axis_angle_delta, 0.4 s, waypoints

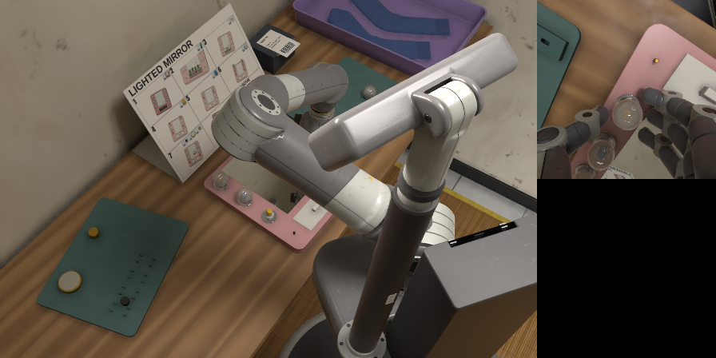R 492 21 64, 0 0 -100, -87 49 0, 49, tips 0 -35 176, 30 28 177, 0 37 179, -30 28 177. Base. Camera -357 430 1270, 55 -18 -81, -31 -95 0

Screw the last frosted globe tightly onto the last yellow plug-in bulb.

position: 0.0 0.1 0.4; rotation: -0.12 0.46 0.88 0.1; gripper: 4.8; thumb: 0.0 -0.2 0.0; index: 0.0 0.5 0.1; middle: 0.0 -0.2 -0.1; ring: 0.0 0.6 0.1
base: 0.0 0.0 0.1
